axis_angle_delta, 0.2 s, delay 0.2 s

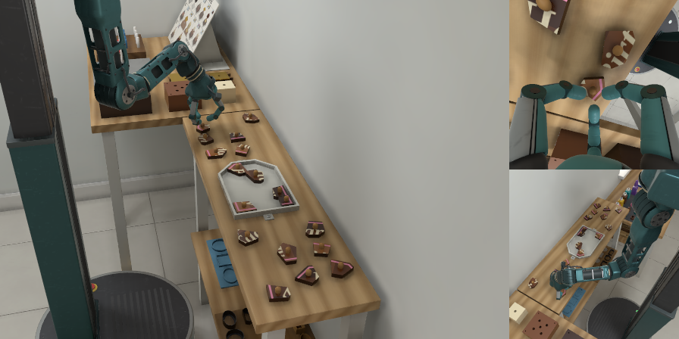R 353 190 33, 0 -1 -100, -99 12 0, 27, tips 0 -22 136, 19 11 136, -19 11 136. Base. Camera 80 -1349 856, 24 81 -54, 96 -27 3

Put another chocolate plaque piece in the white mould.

position: 0.0 0.2 -0.3; rotation: 1.00 -0.03 -0.09 0.4; gripper: 2.7; thumb: 0.0 0.0 0.0; index: 0.0 0.0 0.0; middle: 0.0 0.0 0.0
base: 0.0 0.0 0.0
